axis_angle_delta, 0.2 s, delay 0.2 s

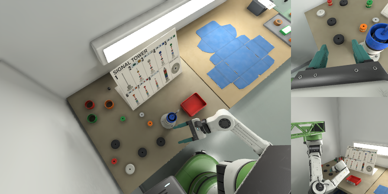R 518 -43 98, 39 72 -58, 88 -48 0, 64. Base. Camera 602 138 860, 22 -25 -94, -70 -72 2

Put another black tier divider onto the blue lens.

position: 1.9 5.2 -3.0; rotation: 0.81 -0.39 -0.45 1.1
